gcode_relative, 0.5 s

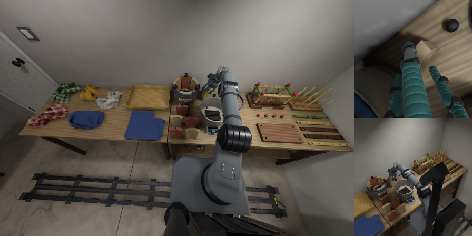R 841 -58 117, 39 14 -91, 16 -98 -9, 64. Base. Camera 10 173 899, 54 3 -84, 6 -100 0

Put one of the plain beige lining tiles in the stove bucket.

G91 G1 X-19.1 Y-16.9 Z5.2 A-3.5 B3.8 C0.0 S47.4
